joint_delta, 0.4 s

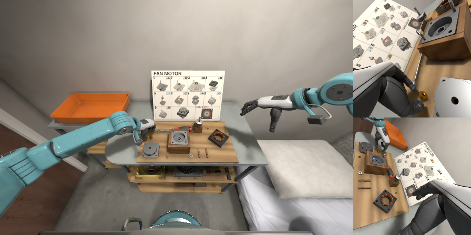R joints 44 73 -29 114 86 -67 -8, 457 -323 218, 0 0 -100, 76 65 0, 96, tips 15 -12 123, 21 106 124, 4 106 125. L joints 54 42 -67 104 39 -58 25, 507 147 48, 5 9 -100, -81 58 1, 15, tips 15 -25 124, 16 -67 125, 6 -44 74. Torso joints 319. Base. Head 0 47. Camera 143 0 575, 68 0 -73, 0 -100 0

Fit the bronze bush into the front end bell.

Rt500500500 L469460492507368438601502t500501500i500498500m500500501 B500500500 E501500
